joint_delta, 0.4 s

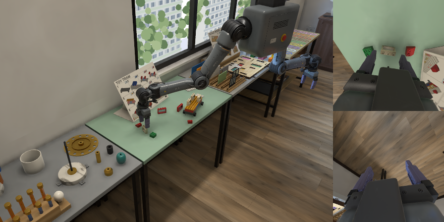R joints -3 -3 96 98 32 -95 -23, -56 -603 77, 0 0 -100, -97 26 0, 94. L joints 11 22 65 62 15 -87 5, 236 732 70, 0 -1 -100, 100 -6 0, 67. Torso joints 563. Base. Camera -1004 1425 1080, 69 -48 -54, -57 -82 0

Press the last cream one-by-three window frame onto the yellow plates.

L508506509453492541500500 B500500500
